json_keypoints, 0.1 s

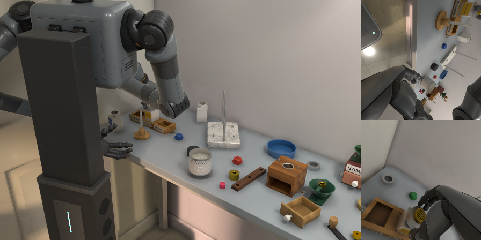R 488 -15 106, 0 1 -100, 85 -53 -1, 54, tips 17 11 124, 27 82 125, 6 82 125, -13 40 67. L 100 -67 143, 20 -91 35, -35 27 90, 96, tips 17 13 122, 29 -106 123, 6 -107 125, -18 -107 121. Base. Camera -967 -680 818, 84 30 -45, 34 -94 0
{"right": {"points": [488.4, -16.0, 226.4, 456.5, 4.3, 106.6, 519.3, -35.2, 106.1], "thumb": [16.6, 11.3, 123.7], "index": [26.8, 82.2, 124.8], "middle": [5.6, 81.9, 125.0], "ring": [-13.1, 40.3, 66.8]}, "left": {"points": [75.6, 42.4, 100.7, 79.5, -51.7, 195.0, 120.1, -82.9, 90.9], "thumb": [16.9, 12.7, 121.9], "index": [29.1, -106.0, 123.5], "middle": [5.6, -106.9, 124.6], "ring": [-18.0, -107.0, 121.0]}, "base": [0.0, 0.0, 0.000]}

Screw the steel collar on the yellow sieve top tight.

{"right": {"points": [488.1, -16.0, 226.6, 459.0, 2.6, 106.8, 516.2, -33.4, 106.4], "thumb": [16.6, 16.3, 123.7], "index": [26.8, 77.2, 124.8], "middle": [5.6, 75.9, 125.0], "ring": [-13.2, 40.5, 66.6]}, "left": {"points": [75.4, 42.5, 100.8, 79.2, -51.6, 195.1, 119.9, -82.8, 91.0]}}
